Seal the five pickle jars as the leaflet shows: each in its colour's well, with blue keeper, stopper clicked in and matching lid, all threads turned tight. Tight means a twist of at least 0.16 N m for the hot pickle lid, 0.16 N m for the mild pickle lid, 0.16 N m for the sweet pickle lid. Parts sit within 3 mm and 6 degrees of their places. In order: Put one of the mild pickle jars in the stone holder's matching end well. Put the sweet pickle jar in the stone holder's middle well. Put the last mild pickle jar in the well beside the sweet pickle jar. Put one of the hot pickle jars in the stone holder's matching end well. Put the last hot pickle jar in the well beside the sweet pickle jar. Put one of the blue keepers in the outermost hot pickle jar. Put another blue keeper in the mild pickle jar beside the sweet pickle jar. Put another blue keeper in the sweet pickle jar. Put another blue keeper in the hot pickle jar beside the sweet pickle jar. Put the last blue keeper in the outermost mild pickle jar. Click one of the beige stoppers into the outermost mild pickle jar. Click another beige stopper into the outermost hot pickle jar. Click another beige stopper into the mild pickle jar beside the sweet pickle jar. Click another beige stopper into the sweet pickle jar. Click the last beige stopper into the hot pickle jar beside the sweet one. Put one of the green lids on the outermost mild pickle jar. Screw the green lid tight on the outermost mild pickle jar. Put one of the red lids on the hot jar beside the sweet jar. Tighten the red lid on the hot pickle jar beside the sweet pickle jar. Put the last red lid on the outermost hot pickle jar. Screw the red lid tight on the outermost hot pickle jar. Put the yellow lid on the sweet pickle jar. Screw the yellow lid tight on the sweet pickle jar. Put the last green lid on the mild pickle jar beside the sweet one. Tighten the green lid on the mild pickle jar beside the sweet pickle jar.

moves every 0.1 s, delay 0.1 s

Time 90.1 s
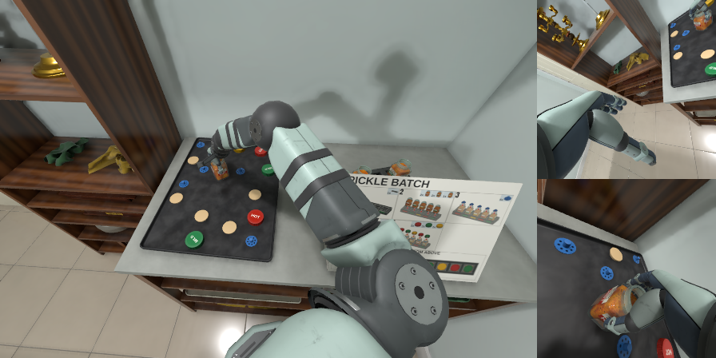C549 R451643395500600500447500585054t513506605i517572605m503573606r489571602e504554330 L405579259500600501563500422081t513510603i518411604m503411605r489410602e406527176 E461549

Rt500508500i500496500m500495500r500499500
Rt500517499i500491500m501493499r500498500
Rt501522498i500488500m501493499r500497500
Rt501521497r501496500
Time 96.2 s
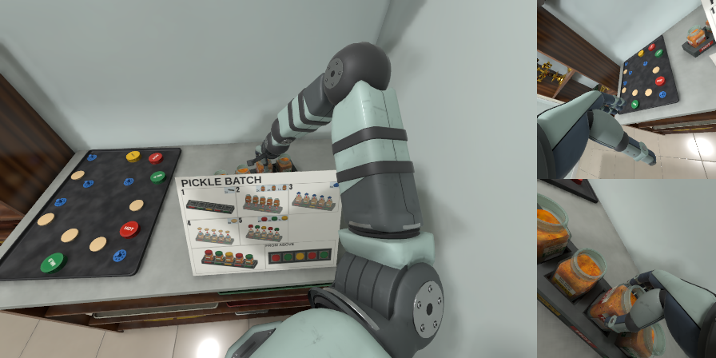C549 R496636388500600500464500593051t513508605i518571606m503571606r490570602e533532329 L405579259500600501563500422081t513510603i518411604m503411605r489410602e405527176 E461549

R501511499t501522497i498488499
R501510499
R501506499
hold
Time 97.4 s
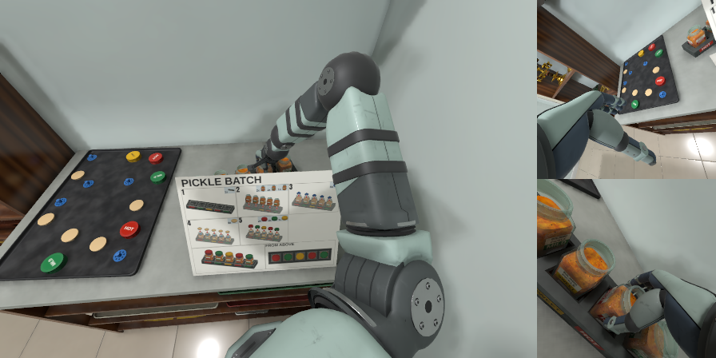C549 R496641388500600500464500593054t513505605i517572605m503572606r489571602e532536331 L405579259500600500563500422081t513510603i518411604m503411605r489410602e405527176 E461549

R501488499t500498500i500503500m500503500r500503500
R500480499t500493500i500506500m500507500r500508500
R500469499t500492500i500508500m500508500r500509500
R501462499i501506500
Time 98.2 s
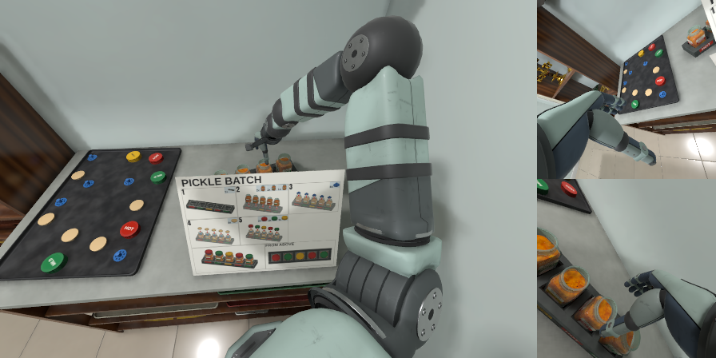C549 R496619388500600500464500593072t513496605i518581606m503581606r489581602e536524322 L405579259500600501563500422081t513510603i518411604m503411605r489410602e405527176 E461549

R500488500
hold
hold
hold
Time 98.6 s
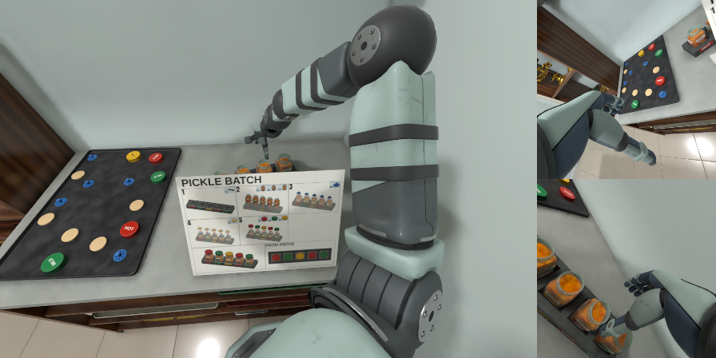C549 R496615388500600500464500593072t512496605i518581606m503581606r489581602e537521320 L405579259500600501563500422081t513510603i518411604m503411605r489410602e405527176 E461549

hold
Ri500501500m500501500r500499500
Rt500497500i501504500m501503500r500485498
Rt500495499i502506499m502506500r501463486
Rt500494499i502506499m502507500r502456465
Rr502470457
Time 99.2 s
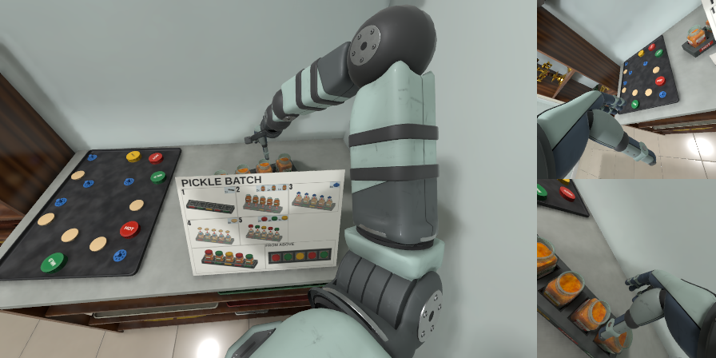C549 R496615388500600500464500593080t512493604i519586605m504586606r490554595e537521320 L405579259500600501563500422081t513510603i518411604m503411605r489410602e405527176 E461549

Rt500497499r501489468
hold
hold
hold
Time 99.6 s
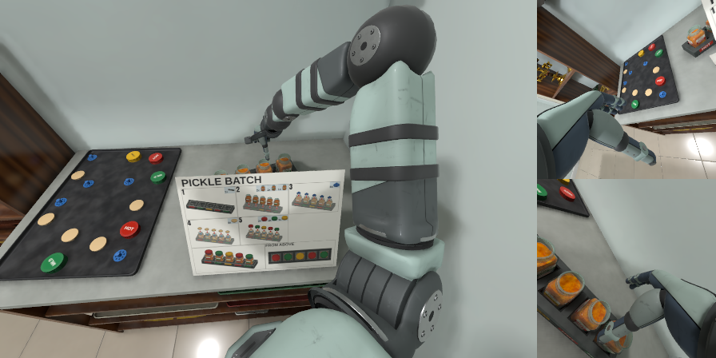C549 R496615388500600500464500593081t512490603i520589604m505589606r491534556e537521320 L405579259500600501563500422081t513510603i518411604m503411605r489410602e405527176 E461549

B502503499
B506510498
B510517497
R497499498 B514525497
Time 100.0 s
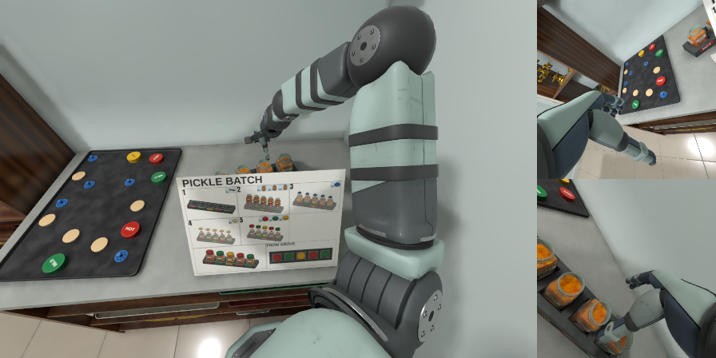C549 R495615388500600500464500593081t512489603i520589604m505589606r491534556e536521320 L404578259500600500563501422081t513510603i518411604m503411605r489410602e405527176 E461549

B518531496
B522538494
B525543493
B528548492
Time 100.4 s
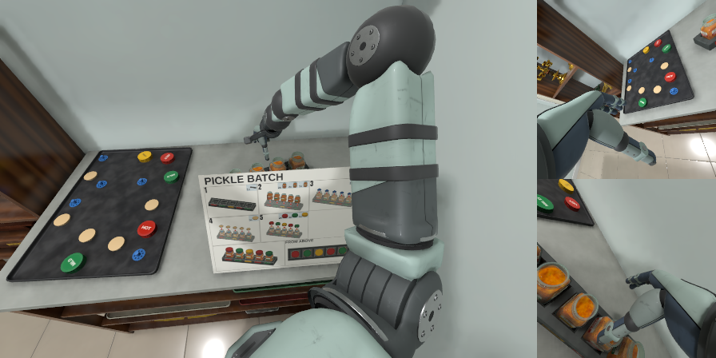C549 R496615388500600500464500593081t512489603i520589604m505589606r491534556e539521320 L404579259500600501563500422081t513510603i518411604m503411605r489410602e407528176 E461549

B530552492
B533557491
B535560491
B537562490
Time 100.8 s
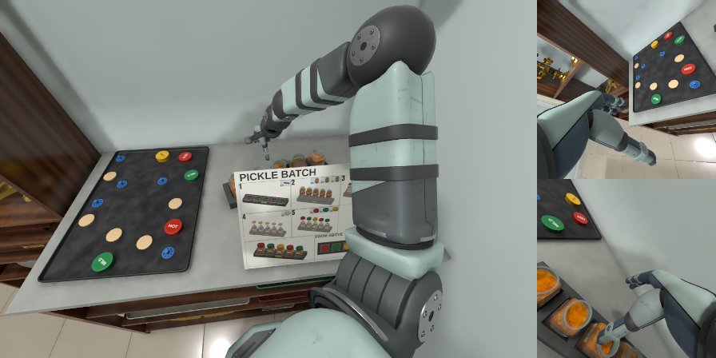C549 R496615388500600500464500593081t512489603i520589604m505589606r491534556e540521320 L405579259500600500563500422081t513510603i518411604m503411605r489410602e408527176 E461549

B537564490
B537564490
B537564490
B537563490
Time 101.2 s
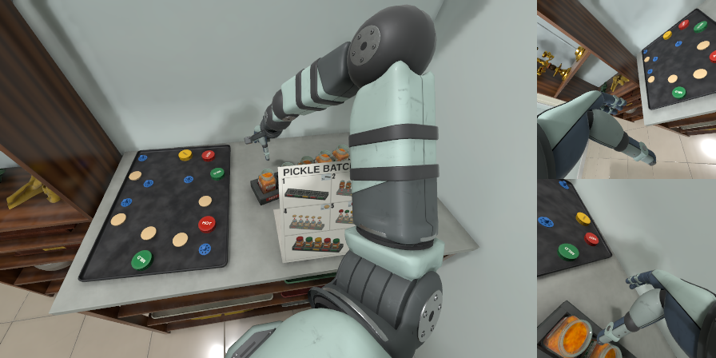C549 R496615388500600500464500593081t512489603i520589604m505589606r491534556e541521320 L405579259500600501563500422081t513510603i518411604m503411605r489410602e410527176 E461549

B536561490
B535559491
B532555492
B530552492
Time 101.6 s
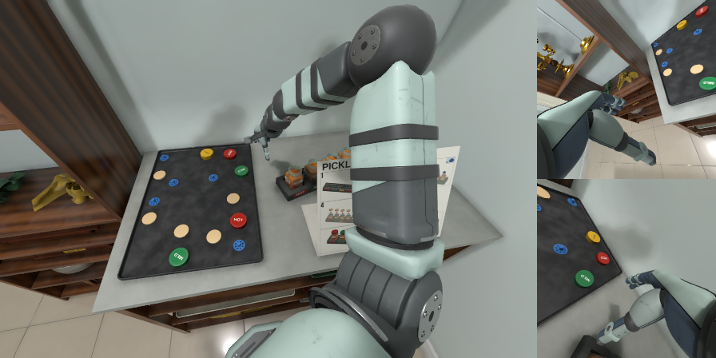C549 R496615388500600500464500593081t512489603i520589604m505589606r491534556e541521320 L405579259500600501563500422081t513510603i518411604m503411605r489410602e409527176 E461549

B527547492
B524541493
B521536495
B517529496
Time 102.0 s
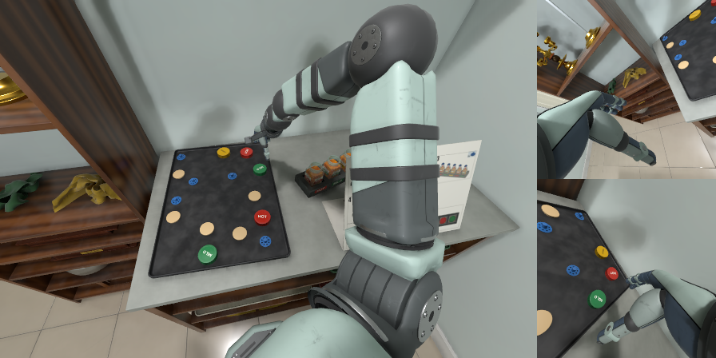C549 R497615388500600500464500593081t512489603i520589604m505589606r491534556e540521320 L405579259500600501563500422081t513510603i518411604m503411605r489410602e408527176 E461549

B513522497
B508515497
B504508499
hold
